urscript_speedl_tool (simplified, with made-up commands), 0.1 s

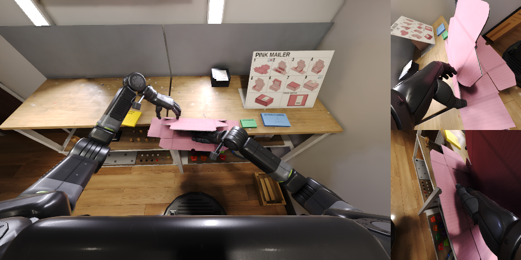R 56 607 319, -4 100 5, -72 -7 69, 31, tips 55 104 74, 27 143 97, 4 155 100, -17 144 98, -40 121 88. L -137 515 432, -1 100 0, -100 -1 -5, 76, tips 15 -1 125, 21 -92 125, 4 -92 125, -13 -92 121, -27 -92 108. Base. Head 0 54. Camera 587, 0 83 56, 100 0 0

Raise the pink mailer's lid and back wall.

right: speedl(in_tool([0.000, 0.000, 0.000, 0.00, 0.00, 0.00]), a=5)
right: rq_move(214)
right: set_thumb([0.000, 0.000, 0.000])
right: set_index([0.000, 0.000, 0.000])
right: set_middle([0.000, 0.000, 0.000])
right: set_ring([0.000, 0.000, 0.000])
right: set_little([0.000, 0.000, 0.000])
left: speedl(in_tool([-0.066, 0.013, -0.087, 0.26, -0.02, -0.15]), a=5)
left: rq_move(59)
left: set_thumb([-0.001, -0.010, 0.000])
left: set_index([-0.002, 0.016, -0.001])
left: set_middle([0.000, 0.026, 0.000])
left: set_ring([0.000, 0.023, 0.000])
left: set_little([-0.004, 0.017, 0.006])
set_base([0.000, 0.000, 0.00])
set_head([0.00, 0.00])
